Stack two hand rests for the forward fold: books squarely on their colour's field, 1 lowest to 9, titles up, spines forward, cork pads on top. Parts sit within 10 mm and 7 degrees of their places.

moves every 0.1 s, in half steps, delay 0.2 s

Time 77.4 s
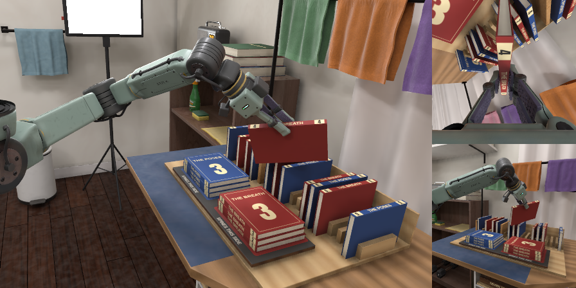C521 R542566452579560515516456588015e425566491

R469514477519528492500
R467516477519528492500e455524515
R467522477519528491500e451524514
R469526477519528491500e453532512
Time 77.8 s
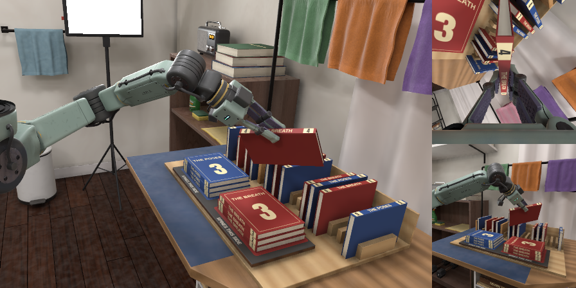C521 R536569447584554506531443576015e416572494

R467534477521530491500
R468538479523532492500
R470544480523532492500
R474548481522530494500
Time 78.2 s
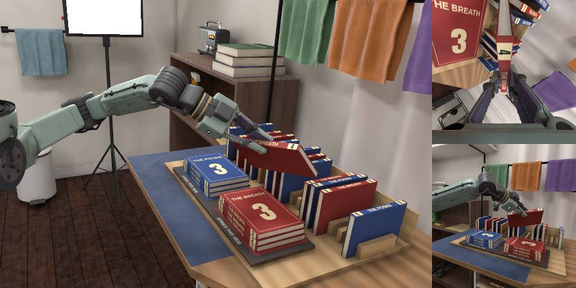C521 R529576442588547495541430558015e406580496

R476550481522528494500
R479544484522528495500
R485536488518524496500
R490526491513516497500
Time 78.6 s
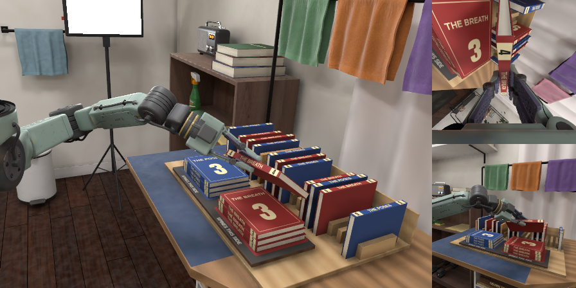C521 R523586438588545483547420536015e397587496

R495520497507508498500
R498516499e492504500
R500510500
hold
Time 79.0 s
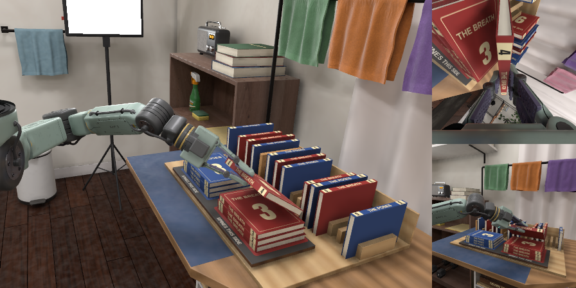C521 R522592437587545478549416524015e394588496

R500498500502500499500
hold
R500500500
R502514499
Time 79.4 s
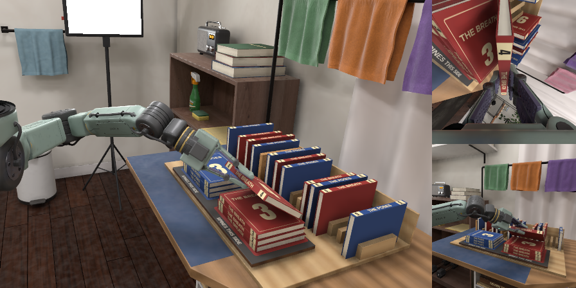C521 R522593437587545478549416523015e394588496

R504526499498500499518
R502520501
R500506500
hold
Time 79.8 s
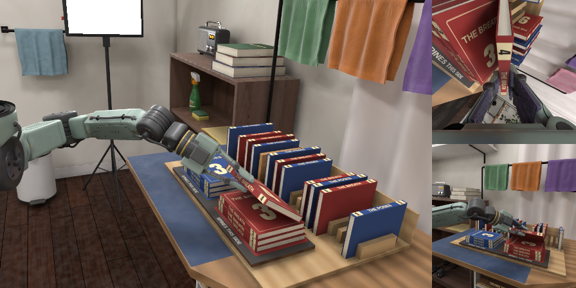C521 R522596436587545478549416524017e394591496

hold
hold
R498502499
R492514498498500506500
